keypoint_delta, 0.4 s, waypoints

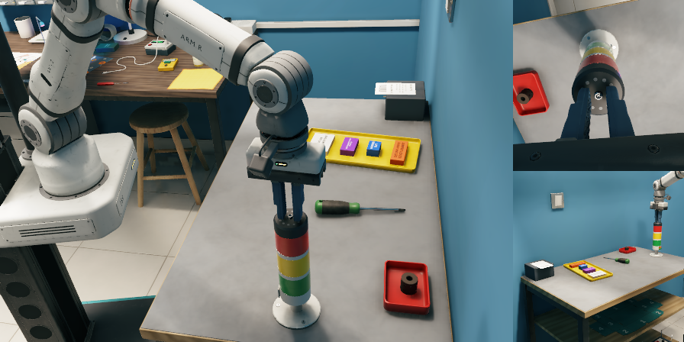R 7 508 617, 0 100 -1, -95 0 32, 15. Camera 748, -5 57 82, 100 9 0

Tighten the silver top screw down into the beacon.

R499501500497499531506499469
